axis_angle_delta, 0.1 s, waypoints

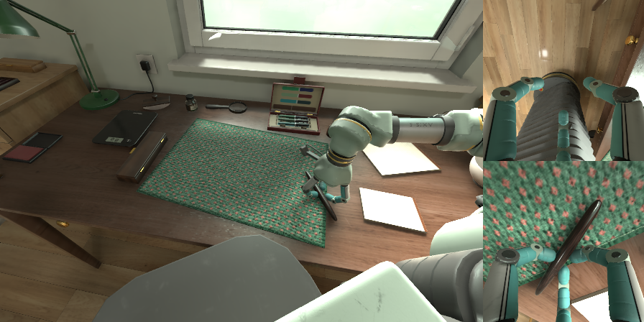R 322 -379 755, 0 0 -100, -18 -98 0, 23, tips 0 -22 132, 16 9 131, -15 9 131. L 326 405 901, 0 0 -100, 100 0 0, 71, tips 0 44 147, 37 -22 147, -37 -22 147. Base. Head -23 46. Camera 98 -31 1250, 64 -27 -72, -39 -92 0

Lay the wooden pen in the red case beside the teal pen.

right position: 0.2 0.0 1.9; gripper: 0.6; thumb: 0.0 0.5 -0.2; index: -0.3 -0.3 -0.1; middle: 0.2 -0.3 -0.1
left position: 0.0 0.1 0.0; rotation: 0.01 -0.01 -1.00 0.8; gripper: 7.2; thumb: 0.0 0.0 -0.2; index: 0.1 -0.1 0.0; middle: -0.1 -0.1 0.0
base: 0.0 0.0 0.0
head: 0.2 0.0
